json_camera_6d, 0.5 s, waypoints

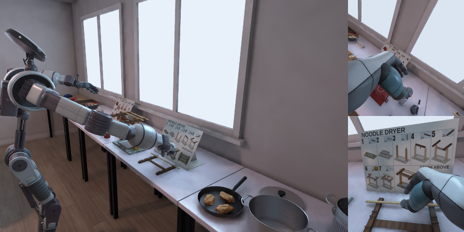R -60 287 1646, -36 64 68, 84 -9 53, 10, tips 22 37 153, 23 80 155, 8 54 92. L -770 -238 2164, 80 60 8, -9 25 -96, 47, tips 21 -24 153, 30 -91 155, 6 -91 154. Base. Camera 1577, 3 -97 -26
{"right": {"position": [-0.060, 0.287, 1.646], "rotation": [-0.400, -0.761, 0.511, 0.844, -0.089, 0.529], "gripper": 0.010, "thumb": [0.022, 0.037, 0.153], "index": [0.023, 0.080, 0.155], "middle": [0.008, 0.054, 0.092]}, "left": {"position": [-0.770, -0.238, 2.164], "rotation": [0.597, -0.761, -0.254, -0.092, 0.250, -0.964], "gripper": 0.047, "thumb": [0.021, -0.024, 0.153], "index": [0.030, -0.091, 0.155], "middle": [0.006, -0.091, 0.154]}, "base": [0.000, 0.000, 0.000]}

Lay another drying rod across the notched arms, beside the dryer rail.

{"right": {"position": [-0.067, 0.332, 1.671], "rotation": [-0.406, -0.760, 0.507, 0.839, -0.091, 0.536], "gripper": 0.010, "thumb": [0.022, 0.037, 0.153], "index": [0.023, 0.079, 0.155], "middle": [0.008, 0.054, 0.092]}, "left": {"position": [-0.770, -0.238, 2.164], "rotation": [0.596, -0.761, -0.255, -0.092, 0.250, -0.964], "gripper": 0.046, "thumb": [0.021, -0.024, 0.153], "index": [0.030, -0.091, 0.155], "middle": [0.006, -0.091, 0.154]}, "base": [0.000, 0.000, 0.000]}
